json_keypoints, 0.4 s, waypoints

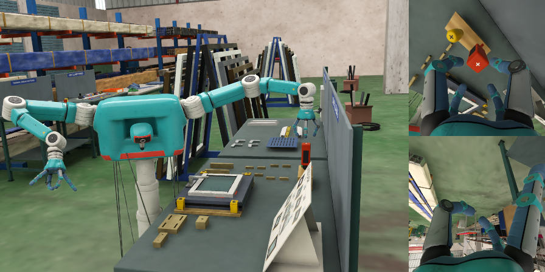R 444 -346 174, 57 0 -82, 58 71 40, 14, tips 0 -14 111, 96 0 109, 0 13 111, -96 0 109. L 224 798 273, 0 -2 -100, 36 93 -2, 63, tips 0 39 123, 39 0 123, 0 -38 123, -38 0 123. Base. Camera 2013 145 712, -97 9 -22, 10 99 -5
{"right": {"points": [375.5, -345.5, 273.0, 433.9, -357.7, 167.5, 453.2, -333.8, 180.8], "thumb": [0.0, -13.6, 110.9], "index": [95.7, 0.0, 109.0], "middle": [0.0, 13.3, 110.8], "ring": [-96.0, 0.0, 108.5]}, "left": {"points": [224.0, 800.5, 392.7, 239.4, 836.8, 271.9, 209.3, 759.2, 273.5], "thumb": [0.0, 38.5, 122.6], "index": [38.7, 0.0, 122.5], "middle": [0.0, -38.2, 122.8], "ring": [-38.2, 0.0, 122.8]}, "base": [0.0, 0.0, 0.000]}

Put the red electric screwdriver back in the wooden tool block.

{"right": {"points": [376.7, -343.4, 273.0, 434.7, -356.9, 167.5, 454.1, -332.9, 180.4], "thumb": [0.0, -13.5, 110.9], "index": [97.4, 0.0, 106.9], "middle": [0.0, 13.8, 110.8], "ring": [-95.4, 0.0, 109.3]}, "left": {"points": [223.6, 793.6, 394.7, 238.8, 830.8, 274.2, 208.7, 753.2, 275.2], "thumb": [0.0, 38.8, 122.5], "index": [39.3, 0.0, 122.4], "middle": [0.0, -39.3, 122.6], "ring": [-38.8, 0.0, 122.7]}, "base": [0.0, 0.1, -0.001]}
